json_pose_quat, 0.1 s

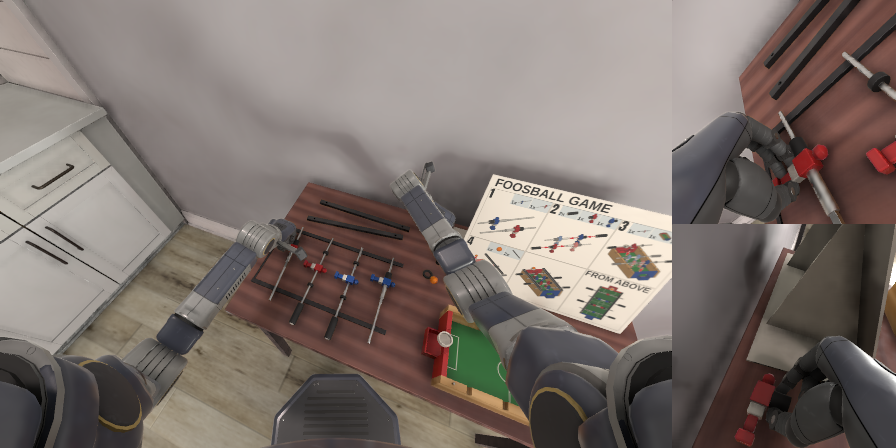R 597 -327 48, 29 -17 -94, -50 -86 0, 6, tips 15 31 124, 16 60 125, 6 44 67, -9 40 60, -20 38 55. L 541 160 17, 6 16 -98, -94 35 0, 8, tips 15 -35 123, 24 -59 125, 6 -57 124, -10 -41 59, -20 -38 54. Base. Head 0 53. Camera 109 0 702, 60 0 -80, 0 -100 0
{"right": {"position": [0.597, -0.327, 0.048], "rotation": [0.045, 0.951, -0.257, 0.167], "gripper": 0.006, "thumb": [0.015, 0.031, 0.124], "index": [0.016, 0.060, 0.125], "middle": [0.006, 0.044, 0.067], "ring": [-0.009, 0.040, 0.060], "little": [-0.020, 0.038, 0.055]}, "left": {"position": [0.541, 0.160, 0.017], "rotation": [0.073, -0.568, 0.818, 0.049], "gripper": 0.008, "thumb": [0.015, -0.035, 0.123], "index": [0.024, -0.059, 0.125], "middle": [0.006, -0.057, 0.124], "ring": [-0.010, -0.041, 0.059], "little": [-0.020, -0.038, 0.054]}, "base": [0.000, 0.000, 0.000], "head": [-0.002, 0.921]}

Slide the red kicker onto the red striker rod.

{"right": {"gripper": 0.000, "thumb": [0.016, 0.039, 0.122], "index": [0.017, 0.052, 0.123], "middle": [0.006, 0.044, 0.068], "ring": [-0.010, 0.040, 0.060]}, "left": {"position": [0.541, 0.160, 0.018], "gripper": 0.000, "thumb": [0.018, -0.057, 0.114], "index": [0.021, -0.046, 0.120], "middle": [0.005, -0.048, 0.120], "ring": [-0.010, -0.040, 0.059], "little": [-0.020, -0.039, 0.054]}}
